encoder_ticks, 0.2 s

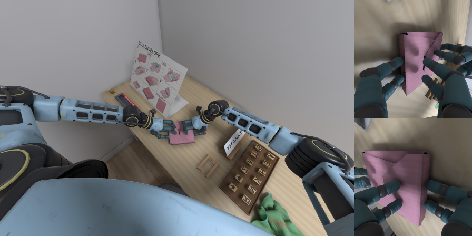R joints 64 18 -88 78 -87 63 -61, 433 58 10, -20 45 -87, 36 -79 -50, 37, tips 19 -26 111, 19 27 111, -19 26 111, -19 -27 111. L joints 81 73 -119 124 -101 19 -20, 391 147 36, 28 -62 -73, 30 -67 68, 34, tips 18 25 131, 19 -25 131, -19 -25 131, -19 25 131. Torso joints 677. Base. Camera 122 24 586, 54 18 -82, 31 -95 0
2776,2250,1052,2937,1055,2761,1350,37,19,-26,111,19,27,111,-19,26,111,-19,-27,111,2965,2884,696,3462,903,2266,1822,34,18,25,131,19,-25,131,-19,-25,131,-19,25,131,677,0,0,2048

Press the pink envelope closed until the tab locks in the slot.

2775,2249,1051,2936,1054,2760,1350,37,19,-26,111,19,26,111,-19,26,111,-19,-28,112,2964,2876,699,3461,892,2267,1838,32,18,25,131,19,-23,130,-19,-23,131,-19,25,131,677,0,0,2048
